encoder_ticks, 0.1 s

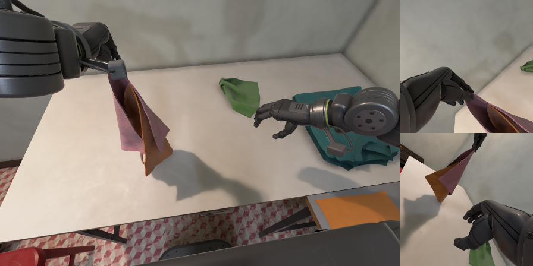R joints 116 98 -124 139 91 -35 -12, 380 -228 1021, 19 21 -96, 63 73 28, 44, tips 13 11 105, 18 68 106, 3 67 105, -11 68 102, -23 70 92. L joints 142 45 -119 138 56 -68 98, 467 107 1190, 42 -4 -91, -90 9 -42, 0, tips 12 -36 105, 19 -43 106, 2 -41 105, -10 -38 102, -23 -40 92. Torso joints 744. Base. Head -9 54. Camera 124 -12 1404, 58 -9 -81, -15 -99 0
3372,3164,637,3632,3080,1653,1914,44,13,11,105,18,68,106,3,67,105,-11,68,102,-23,70,92,3665,2556,689,3620,2686,1279,3167,0,12,-36,105,19,-43,106,2,-41,105,-10,-38,102,-23,-40,92,744,0,0,2048,1950,2666

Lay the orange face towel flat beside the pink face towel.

3329,3067,603,3655,3079,1745,1882,44,13,11,105,18,68,106,3,68,105,-11,68,102,-23,70,91,3665,2557,689,3620,2686,1279,3167,0,17,-72,86,15,-22,95,4,-32,101,-10,-38,102,-23,-41,92,744,0,0,2048,1950,2666
